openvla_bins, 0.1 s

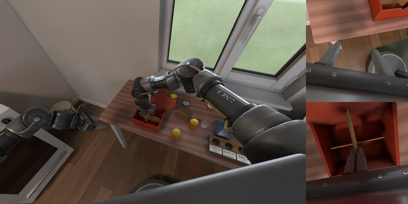R -33 75 790, 10 44 89, 93 27 -23, 2. L -314 120 690, 40 21 89, 72 53 -45, 74. Base. Camera 762, 0 -64 -77

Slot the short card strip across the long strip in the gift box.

128 131 131 128 128 128 1 128 128 128 128 128 128 172 128 128 128
